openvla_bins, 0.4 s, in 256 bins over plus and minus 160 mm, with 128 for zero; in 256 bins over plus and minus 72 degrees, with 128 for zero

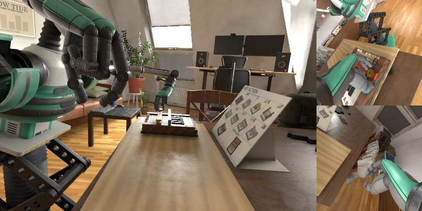R -90 -15 293, -4 98 20, 99 7 -13, 22, tips 15 28 124, 24 65 125, 6 65 125, -10 40 66, -22 39 59. L 14 18 1231, -5 98 19, 56 -13 82, 42, tips 15 -18 124, 24 -75 126, 5 -75 125, -10 -41 63, -22 -40 56. Base. Camera 352, 5 -98 -20

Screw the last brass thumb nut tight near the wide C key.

128 128 128 128 128 128 59 128 128 128 128 128 128 128 128 128 128 128 128 128 128 128 128 125 127 128 128 128 107 128 128 128 128 128 128 128 128 128 128 128 130 128 128 129 128 128 128
